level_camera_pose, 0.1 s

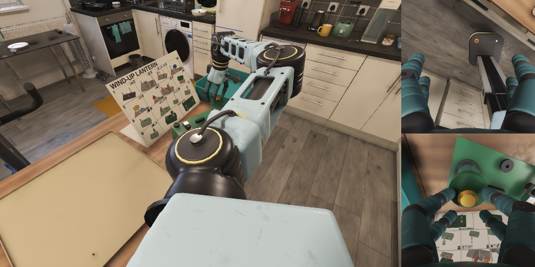R 62 438 677, -7 100 5, -61 -1 -80, 33, tips 18 -25 131, 19 25 131, -19 25 131, -19 -25 131. L -303 278 -275, 0 100 0, 12 0 99, 112, tips 19 66 131, 19 -66 131, -19 -66 131, -19 66 131. Base. Head -83 44. Camera 622, 0 69 72, 100 0 0
R515609419493600505439499420033t500500500i500500500m500500500r500500500 L424569181500600500512500599112t500500500i500500500m500500500r500500500 B500500500 E500500

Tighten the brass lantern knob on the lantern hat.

R515609418491600500503500400033 E501500
